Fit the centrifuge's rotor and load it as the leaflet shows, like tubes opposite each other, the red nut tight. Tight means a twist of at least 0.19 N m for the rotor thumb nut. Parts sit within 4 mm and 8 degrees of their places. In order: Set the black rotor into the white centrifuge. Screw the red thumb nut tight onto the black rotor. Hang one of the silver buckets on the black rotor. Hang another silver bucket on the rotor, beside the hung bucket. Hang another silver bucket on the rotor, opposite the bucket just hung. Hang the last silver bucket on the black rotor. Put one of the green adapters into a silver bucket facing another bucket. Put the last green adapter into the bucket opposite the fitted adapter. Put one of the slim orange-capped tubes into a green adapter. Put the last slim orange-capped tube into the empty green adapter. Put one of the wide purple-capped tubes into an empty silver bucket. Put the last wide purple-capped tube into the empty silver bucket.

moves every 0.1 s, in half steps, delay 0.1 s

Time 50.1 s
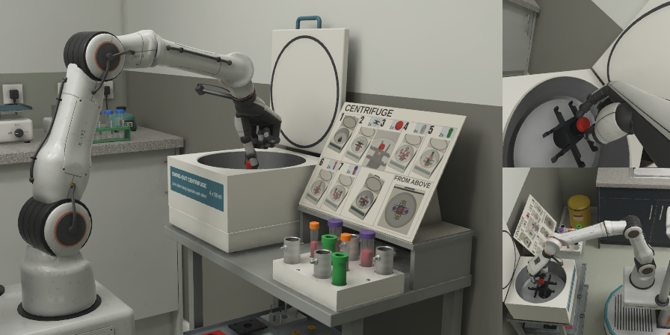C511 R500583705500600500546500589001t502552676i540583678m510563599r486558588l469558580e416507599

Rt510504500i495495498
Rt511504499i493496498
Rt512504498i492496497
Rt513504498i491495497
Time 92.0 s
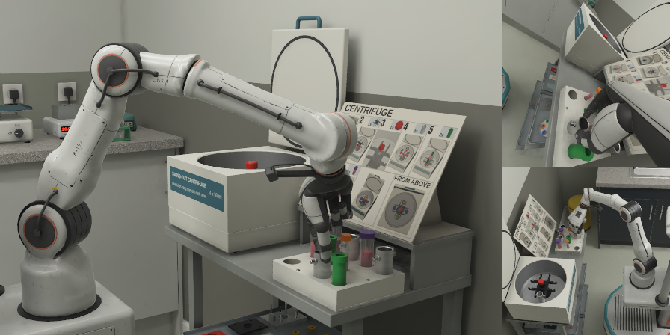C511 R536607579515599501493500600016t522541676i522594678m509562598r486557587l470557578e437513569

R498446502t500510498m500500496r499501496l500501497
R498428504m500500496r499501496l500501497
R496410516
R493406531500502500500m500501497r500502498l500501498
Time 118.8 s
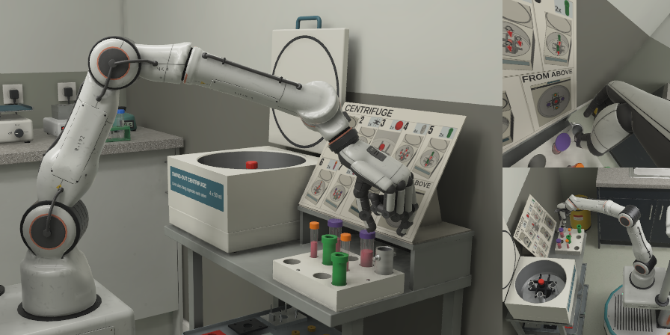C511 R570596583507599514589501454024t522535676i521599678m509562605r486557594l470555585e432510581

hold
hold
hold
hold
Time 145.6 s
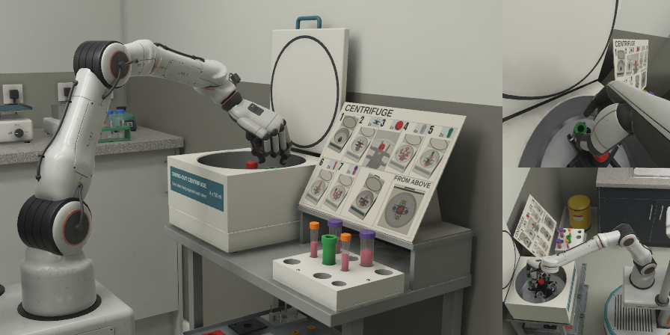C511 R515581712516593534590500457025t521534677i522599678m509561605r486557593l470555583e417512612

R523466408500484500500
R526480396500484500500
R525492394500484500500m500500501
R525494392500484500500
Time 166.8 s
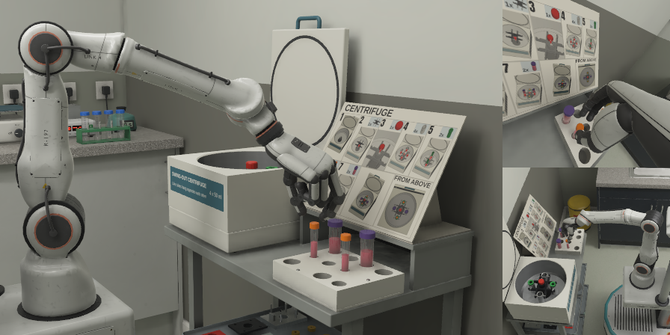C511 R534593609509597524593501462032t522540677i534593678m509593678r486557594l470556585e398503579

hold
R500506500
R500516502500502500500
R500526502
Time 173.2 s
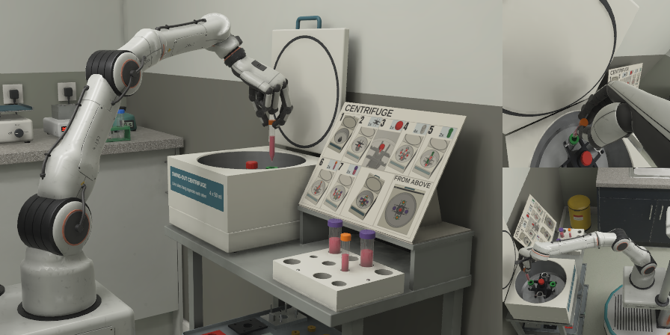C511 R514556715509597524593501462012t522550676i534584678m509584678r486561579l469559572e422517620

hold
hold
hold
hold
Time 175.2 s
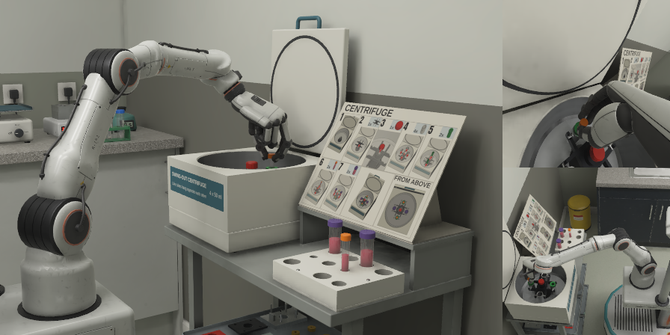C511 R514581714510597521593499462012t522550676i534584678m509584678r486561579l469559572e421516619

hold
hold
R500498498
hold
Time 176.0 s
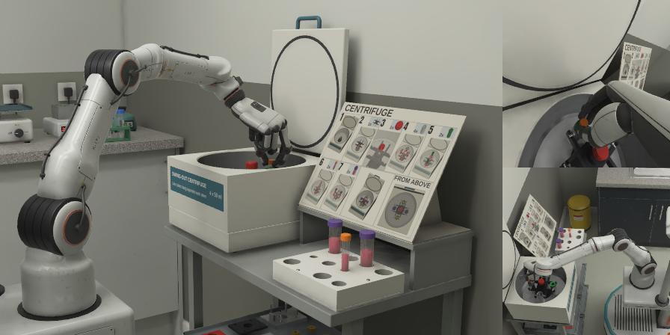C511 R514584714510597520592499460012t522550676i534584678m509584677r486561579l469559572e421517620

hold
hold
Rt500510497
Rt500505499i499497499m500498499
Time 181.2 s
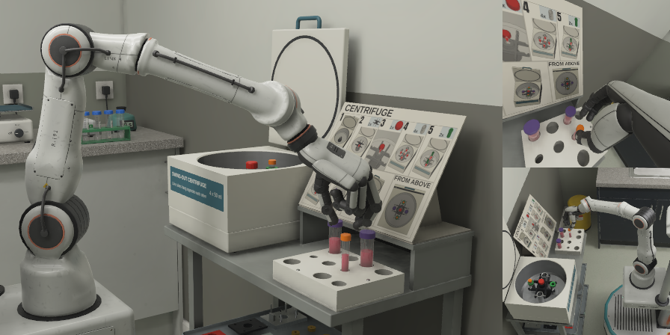C511 R549592587508597525595500469032t521540677i533593678m509593678r486557594l470555584e410504579

hold
R498500504
hold
hold
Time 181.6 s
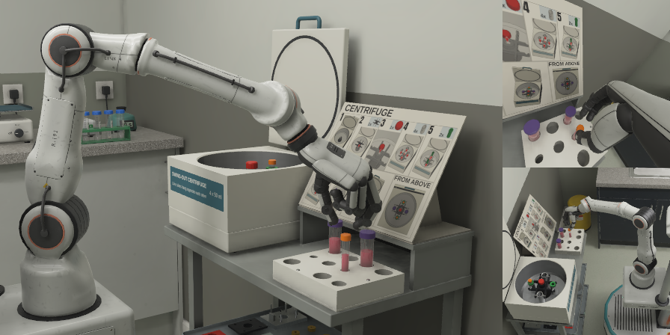C511 R549592587508597525595501469032t521540677i533593678m509593678r486557594l470555584e410504579

hold
hold
hold
hold
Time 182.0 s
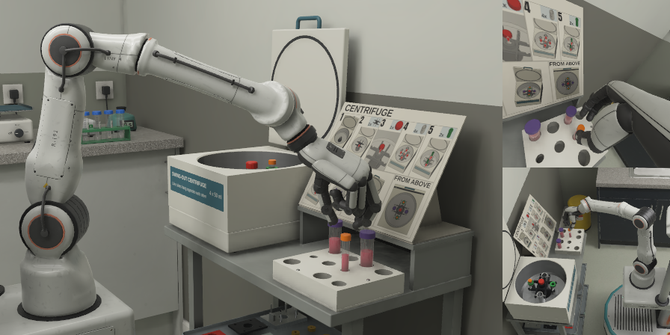C511 R549592587508597525595500469032t521540677i533593678m509593678r486557594l470555584e410504579

hold
hold
hold
hold
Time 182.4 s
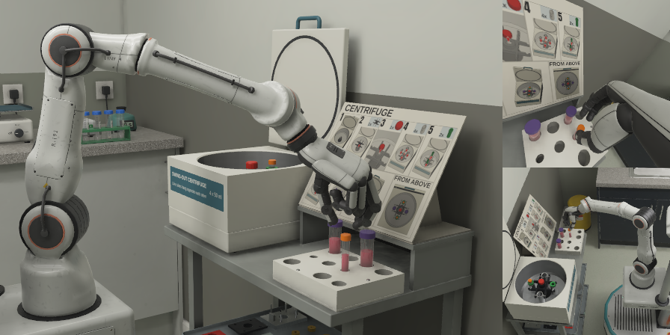C511 R549592587508597525595500469032t521540677i533593678m509593678r486557594l470555584e410504579

hold
R498508498500498500500
R498518498
R498528498
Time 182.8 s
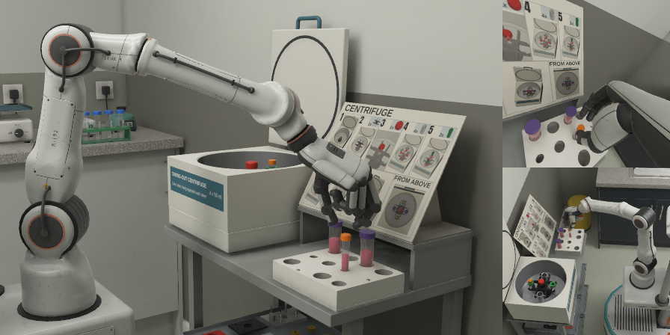C511 R549593587507597525595500470032t521540677i533593678m509593678r486557594l470555584e411504579

R498534498t500503500i500498500m500497500
R498530498t500505500i500495500m500495500
R498520500t500505500
R498508500t500505500i500495500m500495500
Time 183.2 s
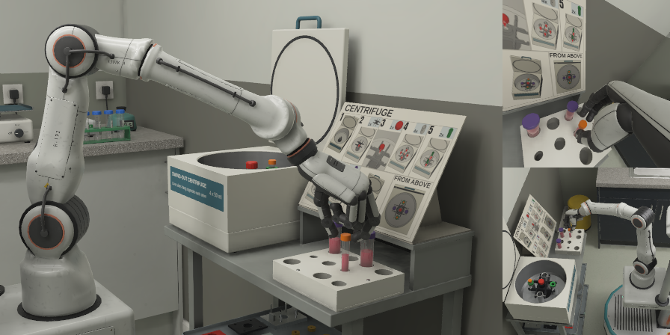C511 R549600587507597525595501470025t522543677i533590678m509589678r486557594l470555584e413504578

Rt500504500i500495500m500495500
R498498500500498500500t500504500i500495500m500495500
Rt500504500i500495500m500495500
Rt500501500i500499500m500499500
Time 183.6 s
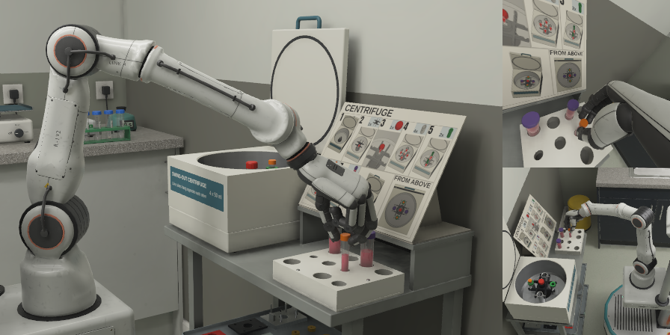C511 R549601587507597525596501470016t522547677i533585678m509585678r486557594l470555584e413504578

R500500500t500506498i500498499m499498499r500500499
Rt501511496i499496498m499496497r500500496l500501497
Rt501513496i499494498m499494497l501500496
R498498500r500500496l501501496
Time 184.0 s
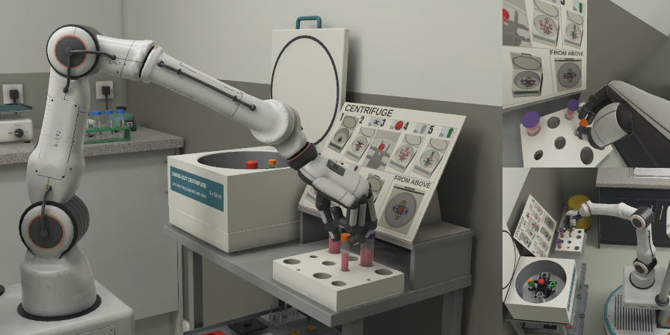C511 R549601587507597525596501471013t522549676i534584678m509583678r486557591l470556582e413505578

Rr500500496l501501496
Ri499494498m500495498r500500496
Rr500501496l500501497
Rr500501496l500501497
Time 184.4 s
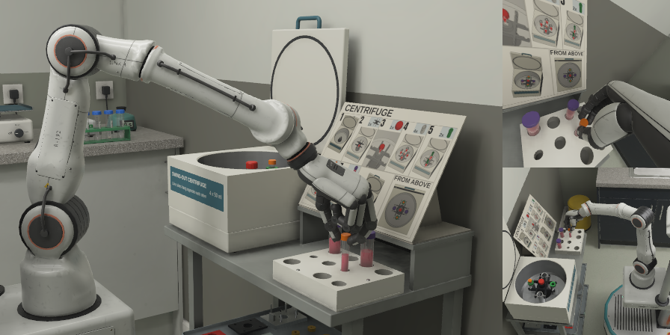C511 R549601587507597525596501471012t522549676i534584678m508583677r486557587l470557578e413504578

R498486500
R498470500r499501496l500501497
R498444500
R498424502
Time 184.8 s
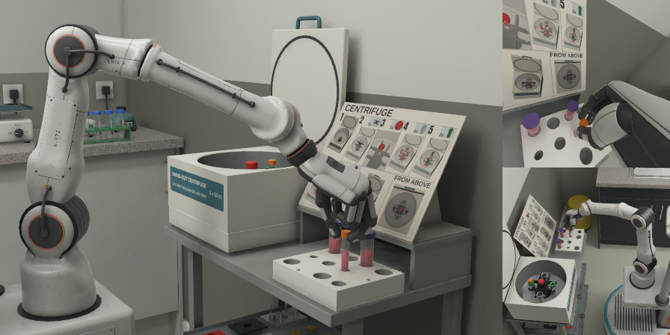C511 R549598587507597525596501471012t522549676i534584678m508583677r486558582l470558574e412504578

R488410517r500502498l500501499
R476410536
R464422559
R454440576
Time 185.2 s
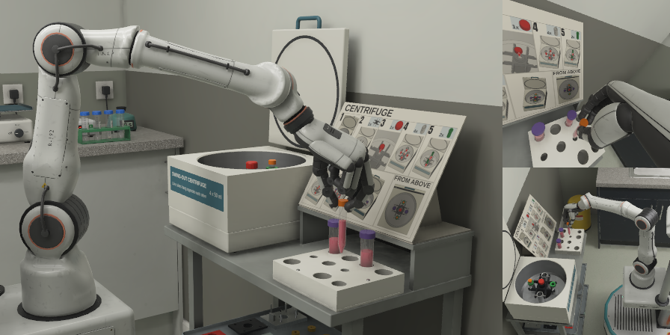C511 R547581590507597525596500470012t522549676i534584678m508583677r486560580l469560573e405503579

R447454585
R445458589
R445458589
R447460587
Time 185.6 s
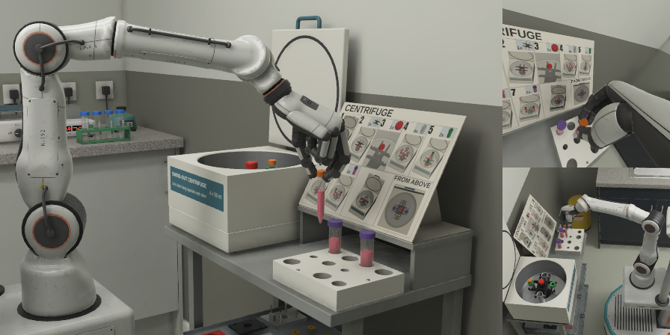C511 R536569608508597524595500470012t522549676i534584678m508583677r486560580l469560572e395503579

R447458587
R445458589
R445460589
R445460591
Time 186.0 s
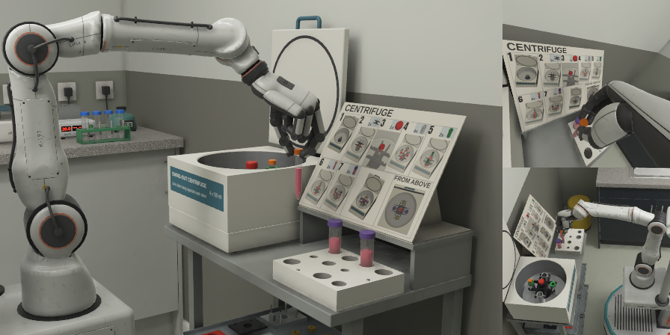C511 R525560627508597524595500470012t522549676i534584678m508583677r486560580l469560572e390503576

R447460589
R447460591
R447466591
R445472593
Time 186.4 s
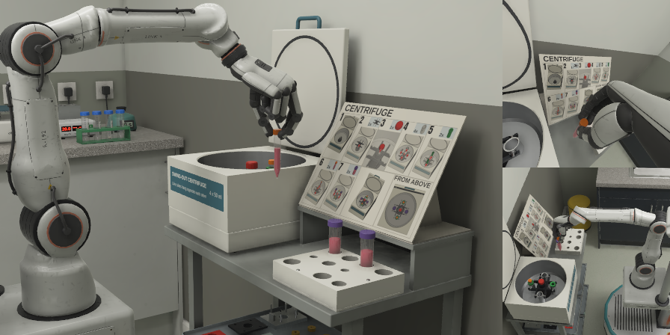C511 R514551647508597524595499470012t522549676i534584678m508583677r486560580l469560572e392503575

R445478593
R445484593
R444488597
R444494597
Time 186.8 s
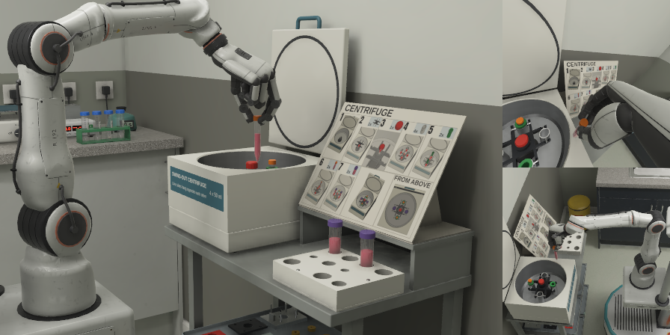C511 R502546667508597524595499470012t522549676i534584678m508583677r486560580l469560572e396503578

R444498595i498493498r499501499
R447504589
R459522572
R473542550
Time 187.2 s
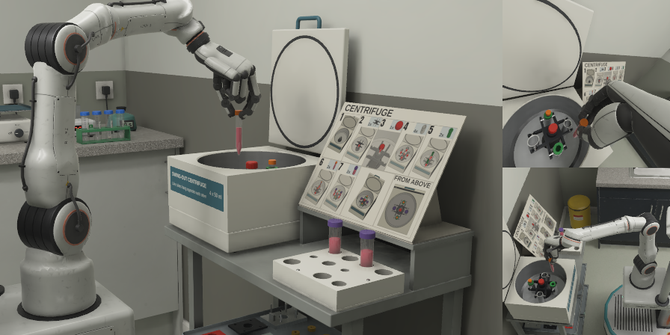C511 R490545688508597524595499470012t521549676i533584678m508583677r485561579l469560572e402504587

R485546525
R493536507
R500520498
R500512496
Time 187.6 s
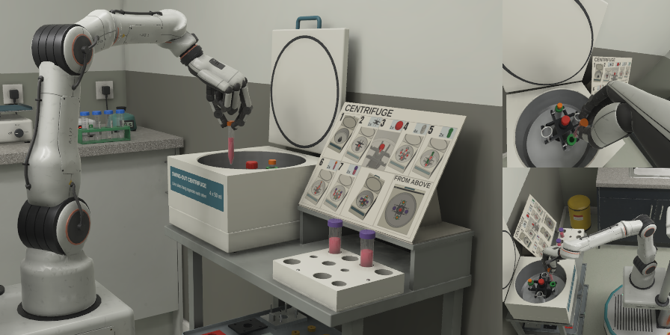C511 R486554695508597524596500470012t521549676i533584678m508583677r485561579l469560572e403504591

R500504496
hold
hold
hold
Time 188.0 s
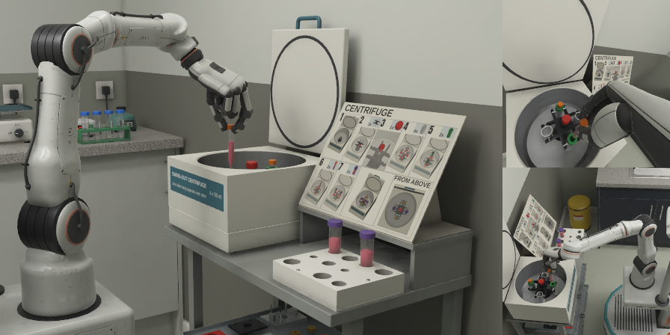C511 R486556695507597525596500471012t521549676i533584678m508583677r485561579l469560572e403504590

hold
hold
R500500496
hold
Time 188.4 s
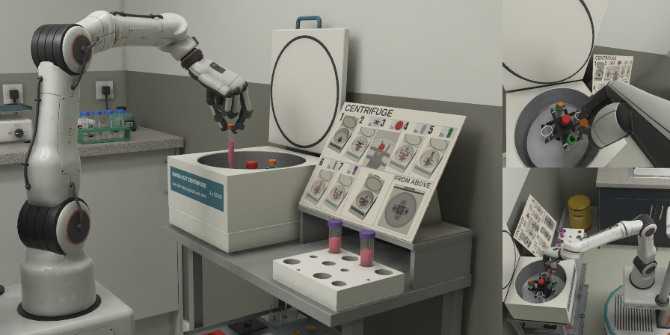C511 R486556695507597525596500471012t521549676i533584678m508583677r485561579l469560572e403504590

R500498496
hold
hold
hold
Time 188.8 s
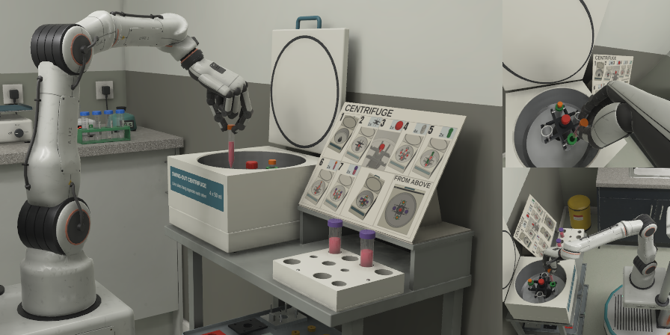C511 R486556695507597525596500471012t521549676i533584678m508583677r485561579l469560572e402504590

hold
hold
hold
hold
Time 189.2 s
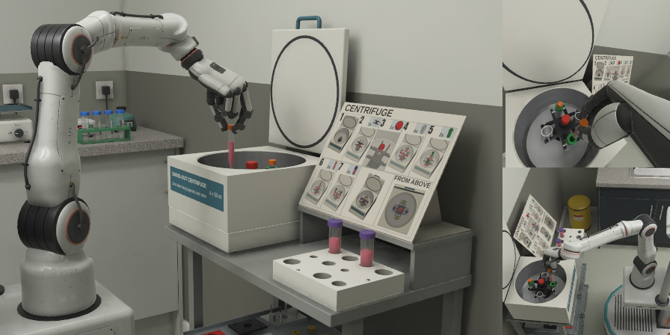C511 R486556695507597525596500471012t521549676i533584678m508583677r485561579l469560572e402504590

hold
hold
hold
Rt500511497m500496499
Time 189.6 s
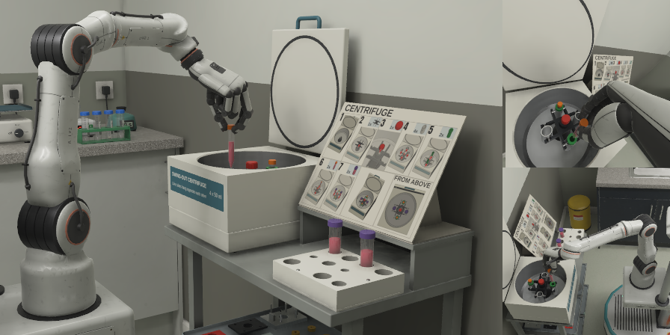C511 R486556695507597525596500471012t521549676i533584678m508583677r485561579l469560572e402504590

hold
hold
R498504500498500498500
R498510502496500496500
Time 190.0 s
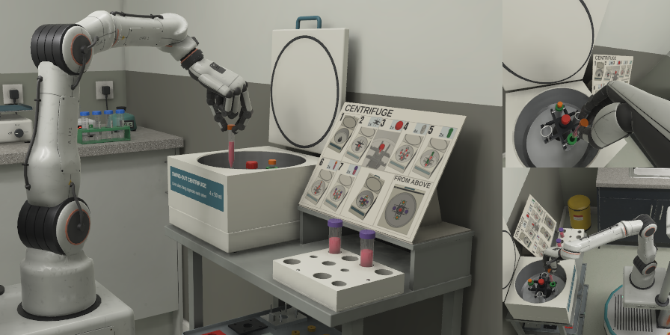C511 R486556695507597525596500471012t520550676i533583678m509583678r485561579l469560572e402504590

R498516504494500495500
R498518504494500495500
R498526502
R500532498
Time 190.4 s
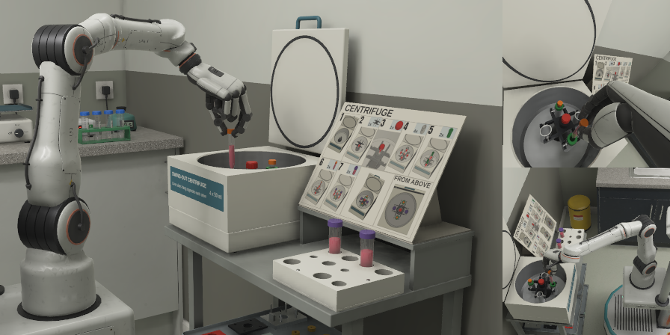C511 R485559696510597521596496471012t520550676i533583678m509583678r485561579l469560572e403504592

R500546496
R500554498
R500562498
R500562498
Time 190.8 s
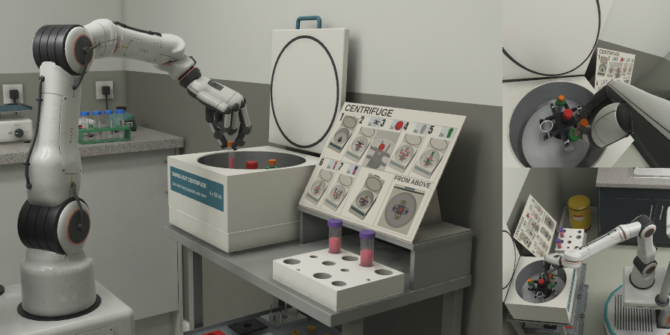C511 R485571696510597521596496471012t520550676i533583678m509583678r485561579l469560572e403504592

R500552496
R498540498t502510497i499492497m500495497
R498526498500504500500
R498518500500506500500
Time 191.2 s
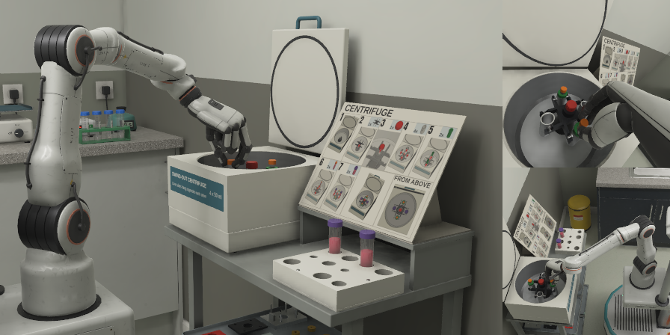C511 R485581696510597521596496471012t520550676i533583678m509583678r485561579l469560572e403504593

R498508500
R500502498
hold
hold
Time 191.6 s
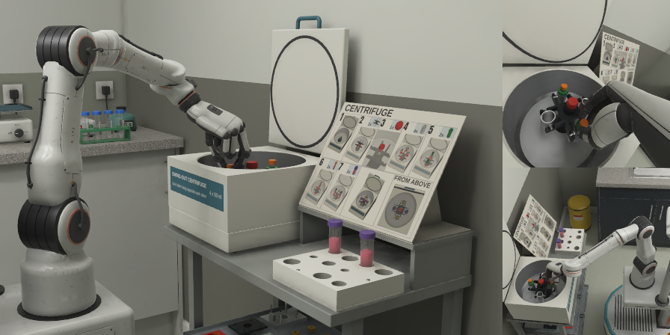C511 R485584696511597521595496468012t520549676i534582677m509583677r485561579l469560572e404505594

hold
Rt503511497m500496499
hold
hold
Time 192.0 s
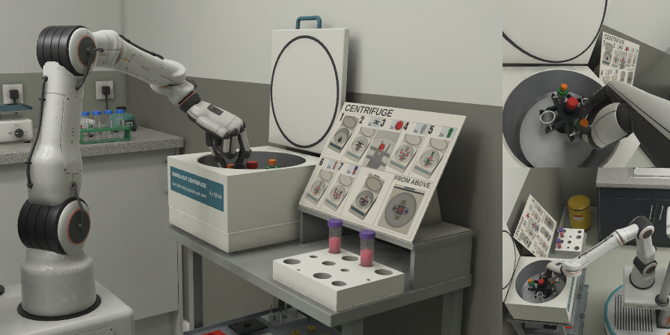C511 R485584696511597521595496468012t521549676i534583677m509583677r485561579l469560572e404505594

hold
Rt501507498i499496499m500498499
Rt500501500i500499500m500499500
Rt500499500i500501500m500501500
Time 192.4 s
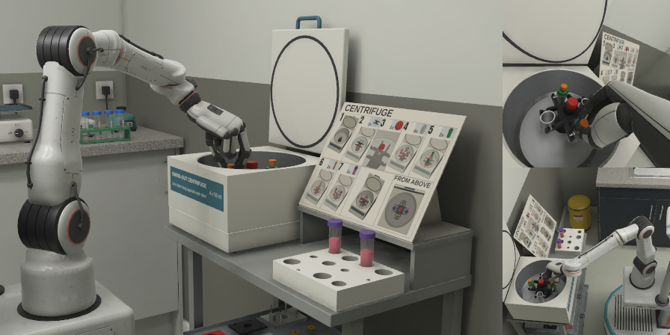C511 R485584696511597520595496468013t521549676i534583678m509583678r485561579l469560572e404505594

Rt500499500i500501500m500502500
Rt500498500i500502500m500503500
Rt500498500i500502500m500503500
Rt500493500i500508500m500508500r500498503l501498503
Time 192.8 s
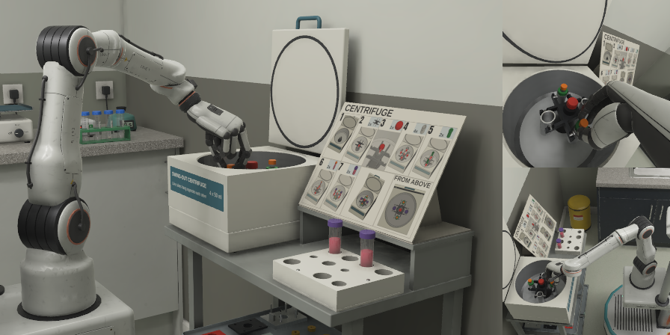C511 R485584696511597520595496468017t521547677i534585678m509585678r485561579l469560572e404505594

Rr500499505l500498504
Rr501496507l501497508
Rr500498508l500499505
R500492498r500500505l500500504
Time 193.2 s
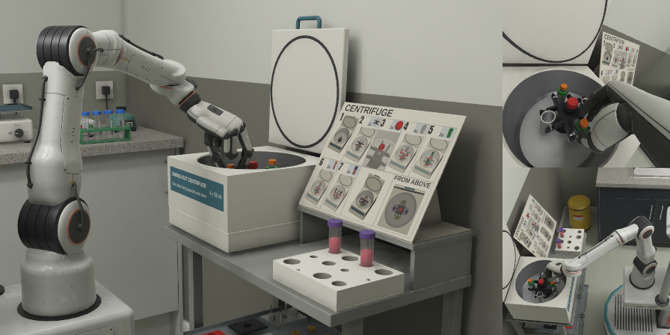C511 R485584696511597520595496468031t521540677i534592678m509593678r486558585l469557577e404505594

R498480498t501500500r500501505l501500502
R501462494r500500503l501500502
R507442487r500500503l501500502
R521436472502498500500r500500502l500500502
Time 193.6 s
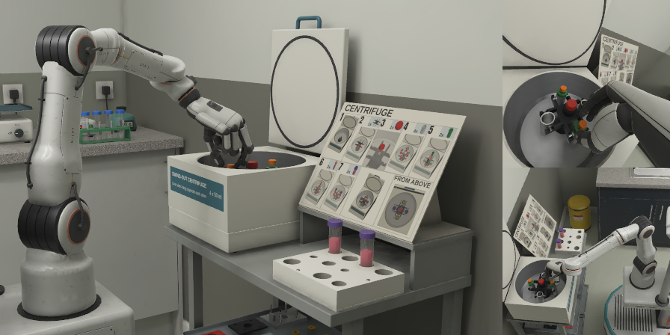C511 R485580696511597521595496468031t521540676i534593678m509593678r486557592l469557582e403505594

R541452448504494500500
R558474425504492500500l501499501
R567492412504490500500l501499501
R569502410504492500500t500498500i500502500m500502500
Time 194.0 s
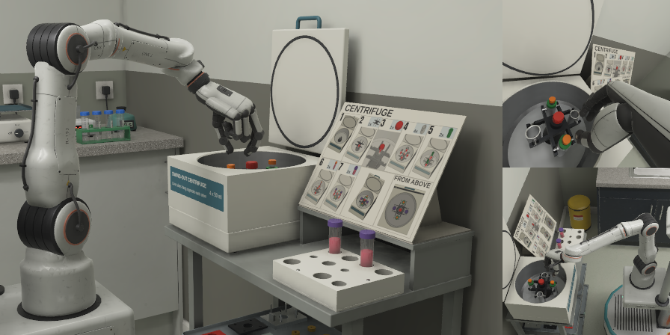C511 R493570686510597523596497472031t521540676i534593678m509593678r486557594l469556584e401503586

R569506410504492500500
R569508410504492498500t500498500
R569510410504492498500
R569512412504492498500t500497500i499503500m500503500
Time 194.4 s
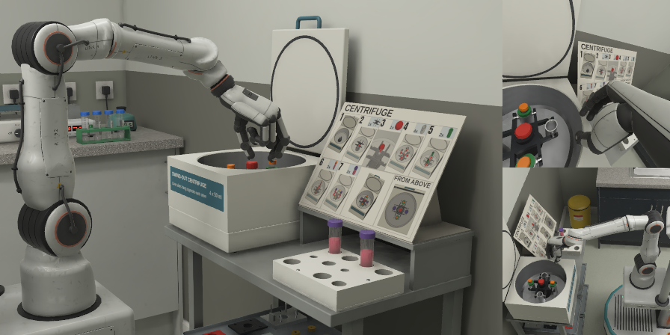C511 R508571667507596527598499479035t521538676i534595678m509595678r486557594l470556584e397503578

R569512412504492498500
R569514410502494498500i500502500m500502500
R569518410502494498500
R569518412504492498500t500498500i500502500m500502500
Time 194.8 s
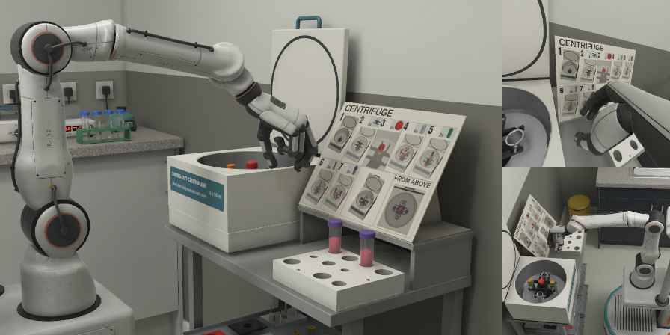C511 R523574648504595530599500486041t521535676i533597678m509598678r486557594l470556584e396503578

R569518412504492500500
R569522412502492500500
R569526416504492498500
R560536426504494498500
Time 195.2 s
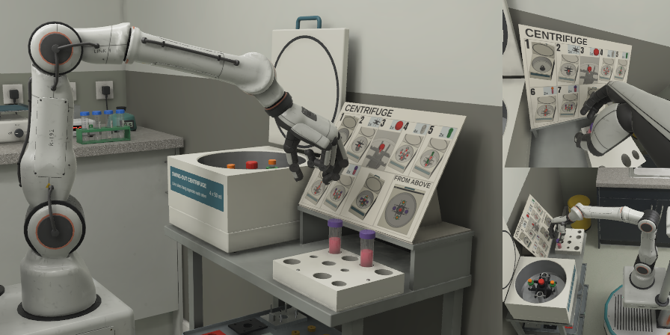C511 R538578629501594533600501493044t521534676i533599678m509600678r486557594l470556584e403503580

R541552448
R521560472
R505548488
R498532498
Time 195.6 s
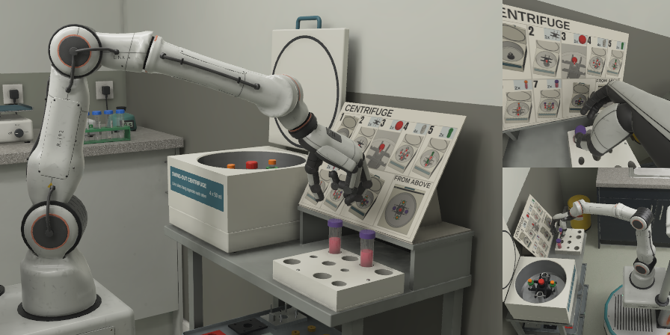C511 R548588617500594535600502497044t521534676i533599678m509600678r486557594l470556584e413505581

R498518502
R498510502
hold
R498500500
